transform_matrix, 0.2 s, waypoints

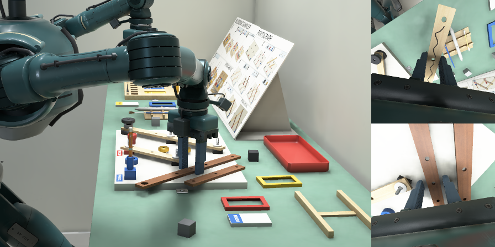R 409 -108 12, 0 0 -100, 65 -76 0, 38. L 310 412 140, 0 0 -100, 64 77 0, 25. Base. Camera 260 -1401 442, 10 96 -25, 100 -10 2
right matrix: 0.760 0.650 -0.002 0.409 0.650 -0.760 -0.001 -0.108 -0.002 0.000 -1.000 0.012; gripper: 0.038
left matrix: -0.772 0.636 0.001 0.310 0.636 0.772 0.002 0.412 0.000 0.002 -1.000 0.140; gripper: 0.025
base: 0.000 0.000 0.000

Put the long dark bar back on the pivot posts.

right matrix: 0.760 0.649 -0.001 0.409 0.649 -0.760 -0.001 -0.108 -0.002 0.000 -1.000 0.012; gripper: 0.019
left matrix: -0.767 0.642 -0.001 0.310 0.642 0.767 -0.001 0.411 0.000 -0.002 -1.000 0.140; gripper: 0.019
